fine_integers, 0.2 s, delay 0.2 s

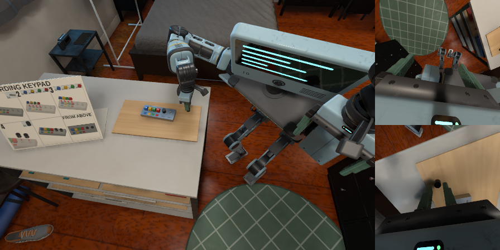R 393 -256 50, 0 0 -100, 74 67 0, 27. L 355 248 373, 0 0 -100, 0 -100 0, 110. Base. Camera 693 236 766, -27 -47 -84, -83 56 -4
39263,-25648,4982,12663,28692,-29,2700,35517,24758,37284,31412,-3,-5,11000,0,0,0

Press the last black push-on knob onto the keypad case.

39321,-25687,4584,12669,28717,-20,2700,35495,24769,37285,31413,-4,3,11000,3,11,3
